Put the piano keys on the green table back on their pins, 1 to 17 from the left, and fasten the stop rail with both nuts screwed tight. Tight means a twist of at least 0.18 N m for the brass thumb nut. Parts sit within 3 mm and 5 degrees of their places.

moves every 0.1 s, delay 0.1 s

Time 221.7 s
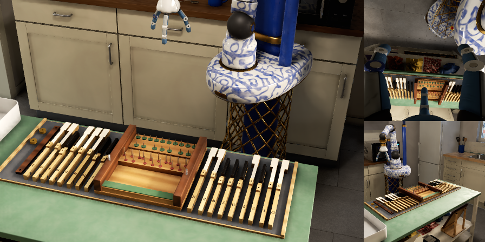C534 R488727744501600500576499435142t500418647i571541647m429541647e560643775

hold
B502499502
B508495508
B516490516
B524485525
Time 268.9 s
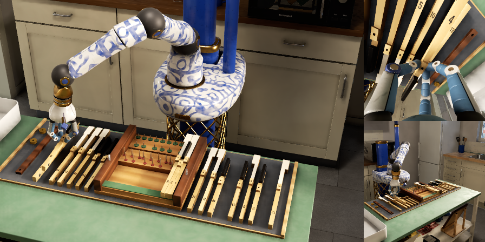C534 R399777639488599503405487529006t500485645i506507642m495507642e474681662

R544482488498501498500
R550490486498501498500e535483504
R551495486498500497500
R552499485498500497500
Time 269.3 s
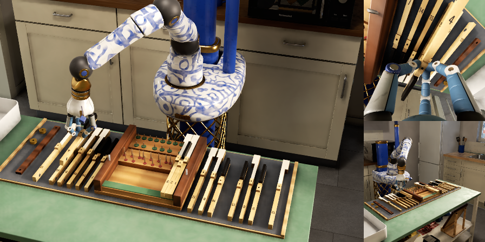C534 R420770633490600500405491529006t500485645i506507642m495507642e491670665

R552500486498500497500
R552500486497500497500
R552500486497501497500
R552500486497501497500
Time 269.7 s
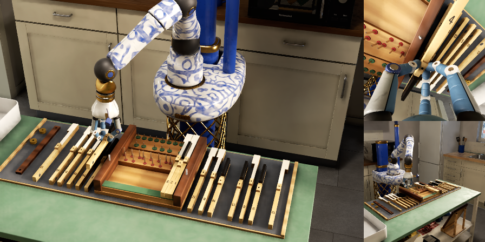C534 R441770627493600496405495530006t500485645i506507642m495507642e502665669

R552500486498500497500
R552499486498500497500
R551500486497500497500e525495508
R552500486497500497500
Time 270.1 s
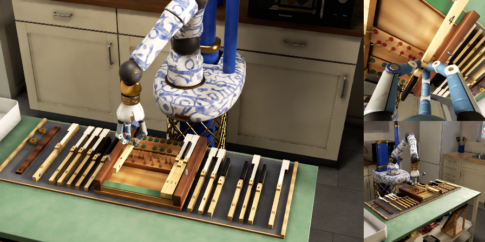C534 R460770622496600493405499531006t500485645i506507642m495507642e510662673

R551500486498500498500
R547502487498500498500
R542503488498500498500
R535505491
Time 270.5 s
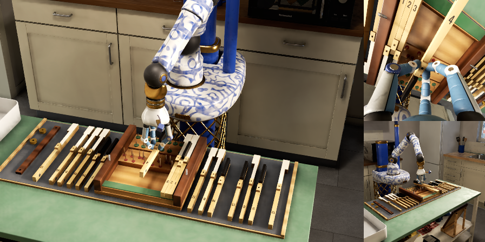C534 R483771616499599490405502531006t500485645i506507642m495507642e521661676

R528507493499500499500
R518508495
R509508497
R503505499
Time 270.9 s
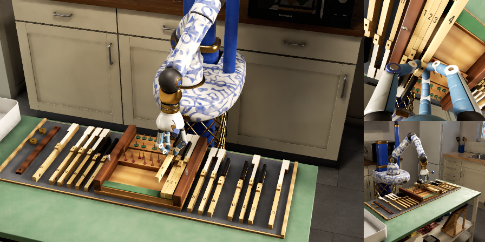C534 R491774614500599489405503531006t500485645i506507642m495507642e525662676

hold
hold
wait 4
R500501500
R500503500500500499500
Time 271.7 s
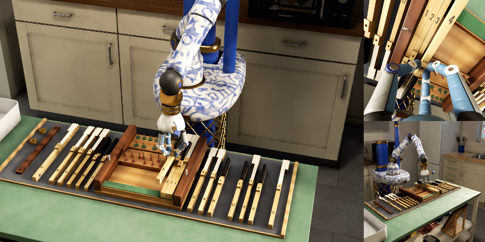C534 R491775613500599489405503531006t500485645i506507642m495507642e525663676

R499505501
R499505501500500499500
R500504500
R500504500
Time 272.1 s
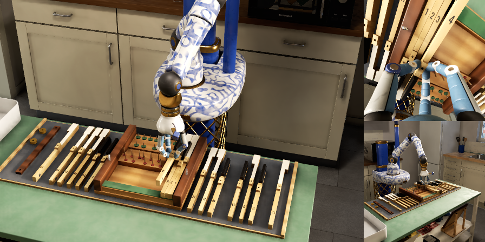C534 R491777614501599489405505531006t500485645i506507642m495507642e524663674

R500505500
R500505500
R500505500
R500504500
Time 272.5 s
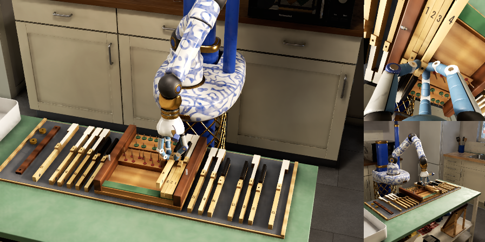C534 R491779614501599489405505531006t500485645i506507642m495507642e524664673

R500504500
R500504500
R500505500
R500505500
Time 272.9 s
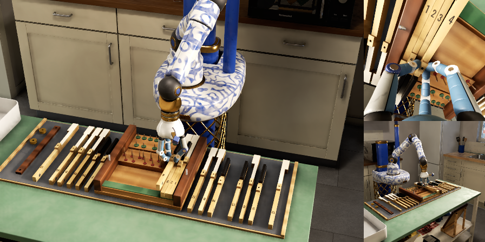C534 R491781613501599489405505531006t500485645i506507642m495507642e524665672

R500504501
hold
hold
R500500500
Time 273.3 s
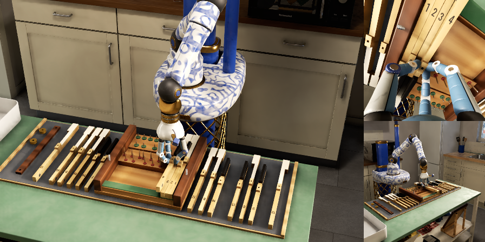C534 R491782613501599489405505531006t500485645i506507642m495507642e523666672

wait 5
R500498501
hold
R500498501
Rt500518490i485488488m515488488
Rt500506497i494496496m505496496
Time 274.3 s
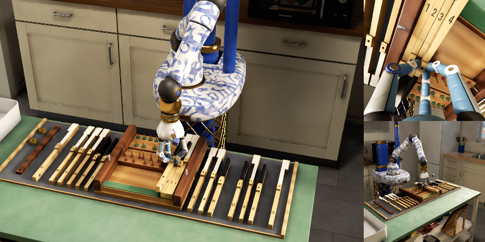C534 R491782614501599489405505531006t500484645i506507642m496507642e523665672

Rt500499500i501500500m499500500
Rt500499500i501501500m499501500
R500500500t500499500i501501500m499501500
Rt500499500i501501500m498501500
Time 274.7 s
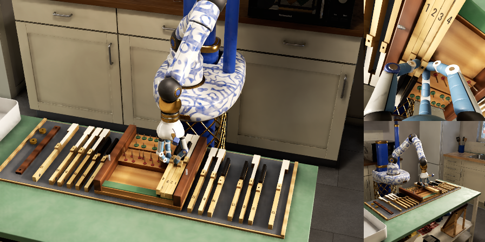C534 R491782614501599489405505531011t500482646i508508643m494509643e523665672

Rt500496500i505502501m494502501
Rt500494500i508502502m490502502
Rt500492501i509502503m490502503
Rt500492501i507502502m490502503
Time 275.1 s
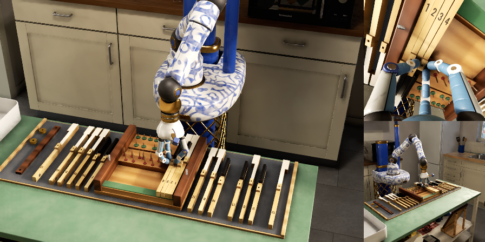C534 R491782614501599489405505531018t500480645i512510644m489510643e523665672

Rt500492502m490501503
Rt500492502i503501501m489501503
Rm488501504
Rt500492503m487501504
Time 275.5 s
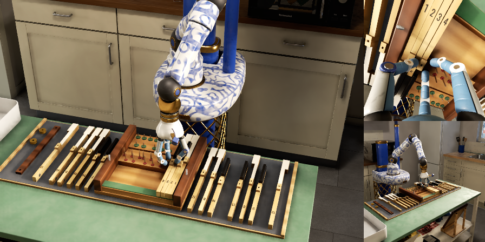C534 R491781613501599489405505531027t500477645i520512647m485511645e523665672

Rt500492503m487501503
R502500501t500496502i498498500m493499502
R502495502t500501502m497499502
R500487503t500503501i498499500m498499501
R488481506501500500500t500502499i496498498m502497499
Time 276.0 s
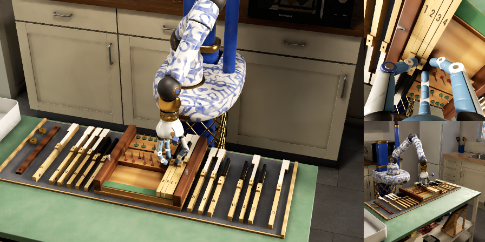C534 R491779614501599489405505531027t500477647i518510647m482511647e523664674

R473479509t500506497i492495496m508494496
R459486513501500500500t500501500i501500500m500500501
R451494517502500500500m497501501
R447499518503500500500
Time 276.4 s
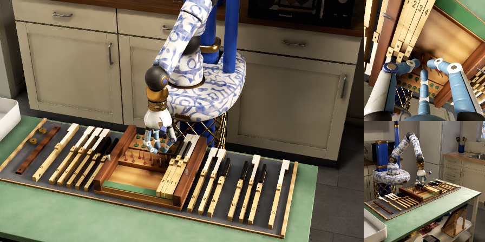C534 R476773619501600491405504530022t500480646i516509646m484509646e516661675

R447500518503499501500
R447500519503499501500
R447500518
R447500518503500500500e474509490
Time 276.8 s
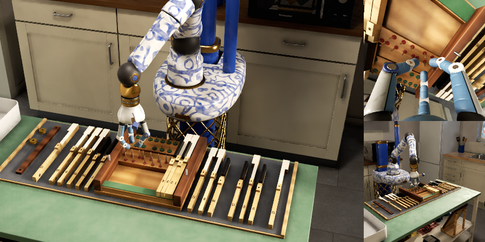C534 R454773627501600494405503530025t500479646i518510646m482510646e504662672

R447499518503500501500e474511489
R447500518503499501500e473511490
R447500518502499501500
R448500518502500501500
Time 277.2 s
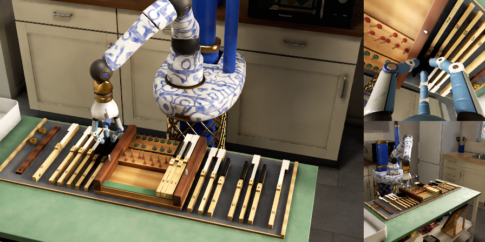C534 R434773633501600498404502529025t500479646i518510646m482510646e496666669

R449501518502500501500
R455509516502499501500
R464518513
R480524507
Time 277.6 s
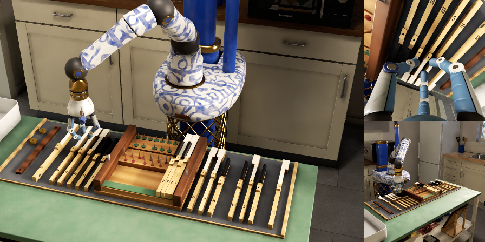C534 R413777640501600501404501528025t500479646i518510646m482510646e479674665

R492526503
R499522500
R500515500500500500500
R500507500
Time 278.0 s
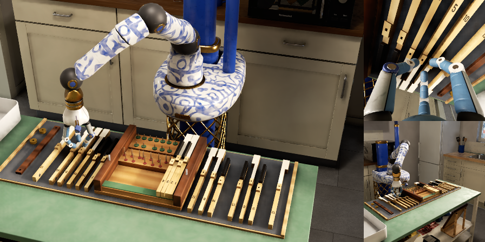C534 R411786641501600501404500528025t500479646i518510646m482510646e475678663

hold
hold
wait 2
R500503500
R500507500
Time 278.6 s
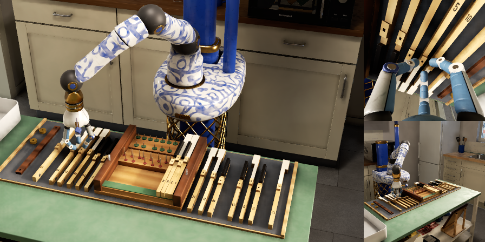C534 R411786641501600501404500528025t500479646i518510646m482510646e475679663

R500511500
R501512500
R500510500
R500507500
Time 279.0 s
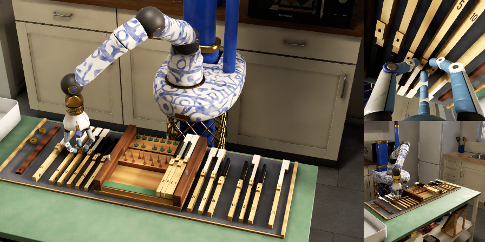C534 R411790641501600501404500528025t500479646i518510646m482510646e474681662

R500504500
hold
hold
Rt500502500i498499500m502499500
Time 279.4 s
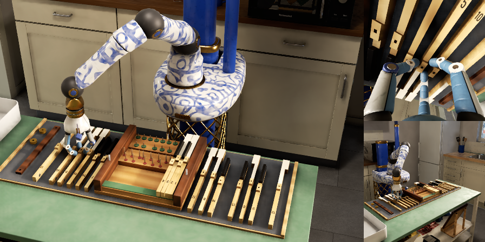C534 R411792641501600501404500528025t500479646i518510646m482510646e473682662

Rt500505500i493497500m507497500
Ri492496500m504498500
Rt500505500i496498500m504498500
Rt500505498i496497497m505496497
Rt500514493i486490490m517490490
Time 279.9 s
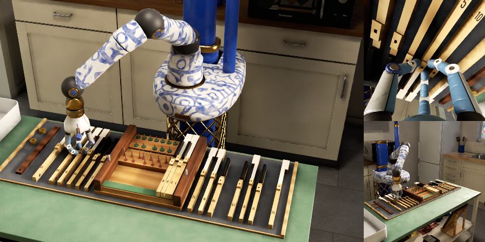C534 R411792641501600501404500528016t500483647i512508647m486508647e473682662

Rt500522486i476484481m525484481
Rt500525484i477483481m523483481
R500499500t500526484i481483484m518483484
R500497500t500525486i478484482m521484482
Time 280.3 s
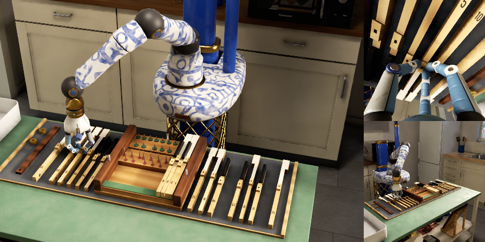C534 R411792641501600501404500528006t500485646i506507643m495507643e473682662

R500494500t500524486
R500489500
R500484500e506494502
R500482500e507493502
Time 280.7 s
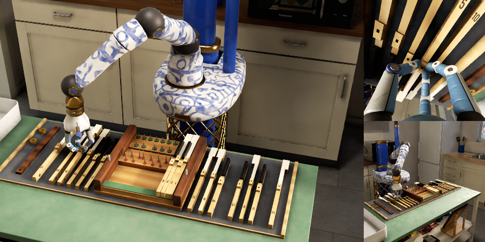C534 R411789641501600501404500528006t500485646i505507643m495507643e475680663

R500484500
R500489500
R500494500
hold
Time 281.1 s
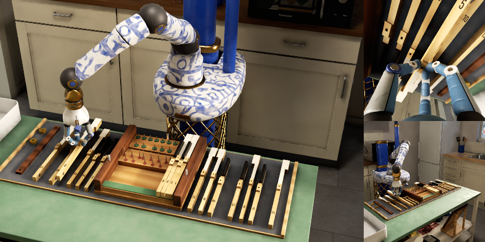C534 R411784641500600501404500528006t500485646i505507643m495507643e476678663

hold
hold
R501492500
R503484499
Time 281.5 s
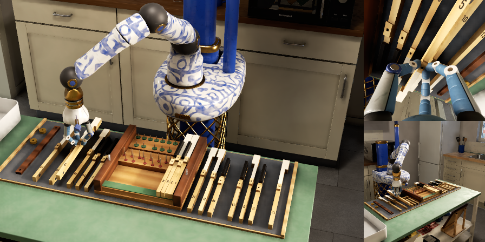C534 R411783641501600501404500528006t500485646i505507643m495507643e476678663

R512474497499501500500
R523469495498501500500
R537473491498500500500
R547481487498500500500
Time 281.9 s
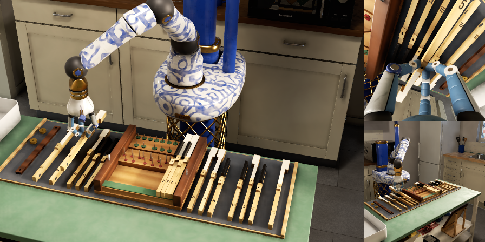C534 R418772639500600498404501529006t500485646i505507643m495507643e482671667

R552491485498500499500
R554496486497500499500
R554499486497499500500
R555500485497499500500e532489511
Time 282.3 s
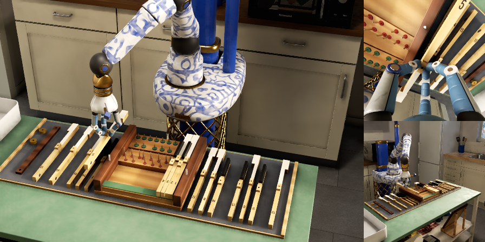C534 R442769633500600494404502528006t500485646i505507643m495507643e499661674

R555500485497500499500e530492511
R554500485497500499500
R554500486497500499500
R554500486
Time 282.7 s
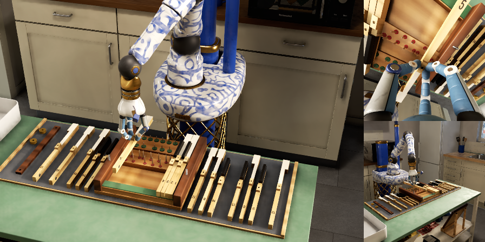C534 R465769627500600490404503528006t500485646i505507643m495507643e511657679

R551501486498500500500
R546503488498499500500
R538505490498499499500
R530507492
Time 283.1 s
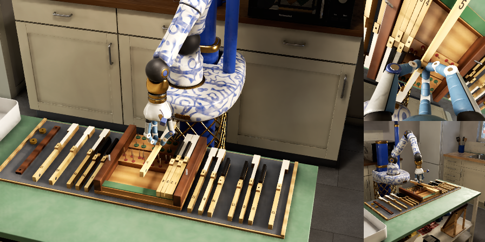C534 R482770622500599488404503527006t500485646i505507643m495507643e518657682

R519508495
R511508497
R504505499499500500500
hold
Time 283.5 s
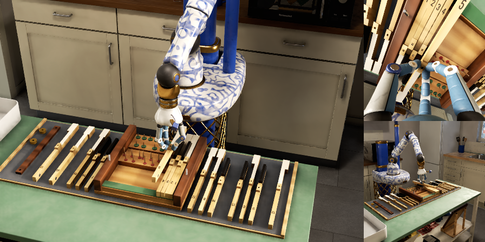C534 R490774620500599487404504527006t500485646i505507643m495507643e521658681

hold
hold
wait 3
R500501500
R500502501
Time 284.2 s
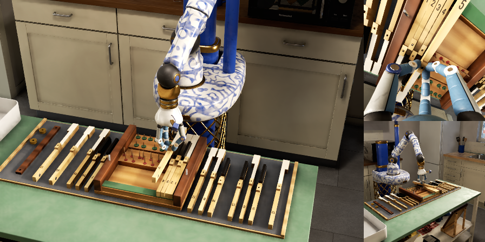C534 R490774620500599487404504527006t500485646i505507643m495507643e521658681

R500504501
R500505501
R500506500
R500505500
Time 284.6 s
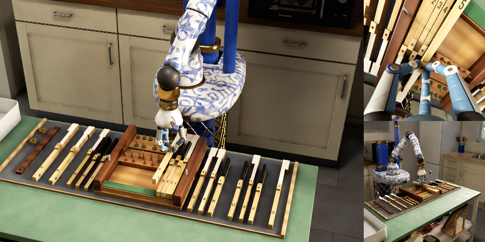C534 R490776620500599487404504527006t500485646i505507643m495507643e521659680

R500505500
R500505500
R500505500
R500505500
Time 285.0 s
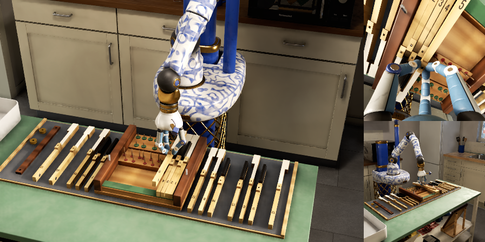C534 R490778620500599487404504527006t500485646i505507643m495507643e521660678

R500504500
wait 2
R500500500
hold
Rt500513494i489491492m511491492
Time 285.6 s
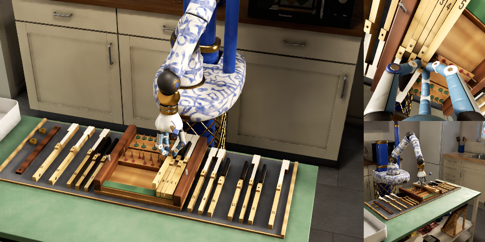C534 R490779620500599487404504527006t500485646i505507643m495507643e521660678

Rt500499500i499500500m501500500
Ri501500500m499500500
Rt500499500i501501500m499501500
Rt500499499i501501499m499501499
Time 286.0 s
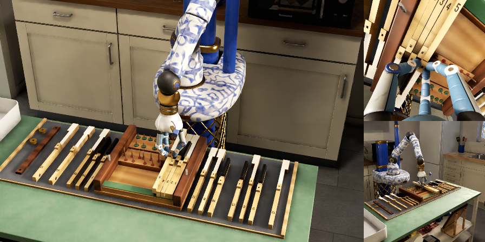C534 R490779620500599487404504527011t500482647i507508644m493508644e521660678

Rt500498499i502501499m498501499
Rt500494499i508503501m492503501
Rt500495501i510503503m490503503
Rt500497501i509502503m490502503
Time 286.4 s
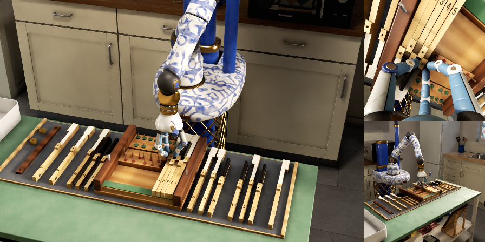C534 R490779620500599487404504527022t500477646i514511645m487511644e521660678

Ri506501502
Rm496500501
hold
Ri501500500
Ri501500500
hold
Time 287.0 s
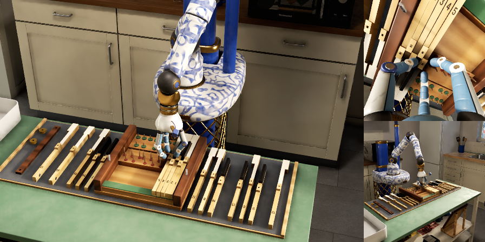C534 R490779620500599487404504527031t500476647i520512647m480511646e521660678

R501496500t500502500i499499500m501500500
R504491499t500506498i492495497m507496497
R515487495t500502500i498499500m501499500
R530487490501500500500t500504499i496498499m504498499
R542491486502500500500t500510496i488493494m512493495e527506504
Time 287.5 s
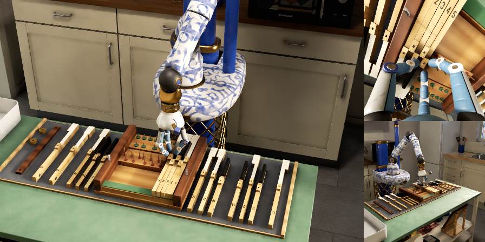C534 R494776619500599487404504527023t500480646i516509646m483510645e524659681

R550496484503500500500t500501500i499499500m501500500
R553499483503500500500t500505498i493496497m506496497
R554500483504500499500t500495503i507504504m493504504
R554500482504500499500m495503503
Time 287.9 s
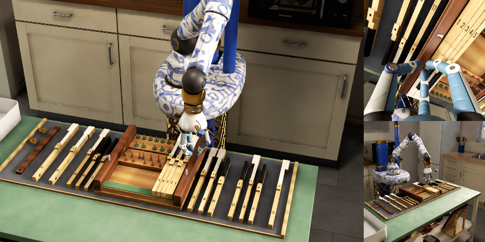C534 R514774612500600491404502528009t500486644i510506643m489506643e537664680

R554500482503500499500
R554500483503500500500
R553500483503500500500
R551504483503500499500
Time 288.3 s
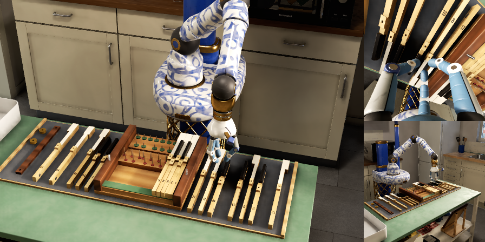C534 R534774606500600496404501528021t500481647i516509647m484509646e544670678

R546512485502500499500
R534519489502500499500
R521524493
R510523496e508517493
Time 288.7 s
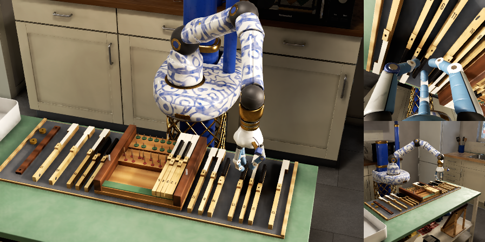C534 R553778600500600501404499528022t500481647i516509647m484509646e551681674

R504518499
R501511500
hold
hold
